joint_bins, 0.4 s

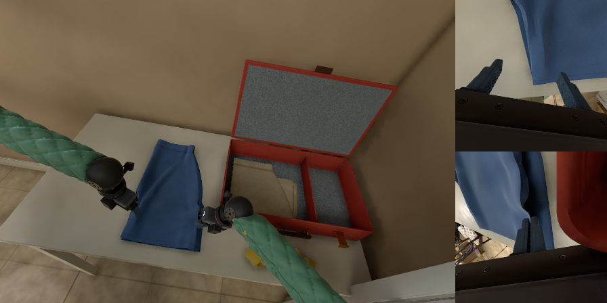R joints 68 64 -82 119 -77 61 -149, 619 -209 40, -11 57 -82, 24 -78 -57, 2. L joints 96 36 -105 127 87 -78 81, 570 43 94, -1 0 -100, -16 -99 0, 90. Torso joints 605. Base. Camera 357 -304 799, 64 10 -76, 30 -95 12

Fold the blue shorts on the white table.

127 129 128 127 129 128 125 0 131 127 128 119 132 129 66 208 129 128 128 128
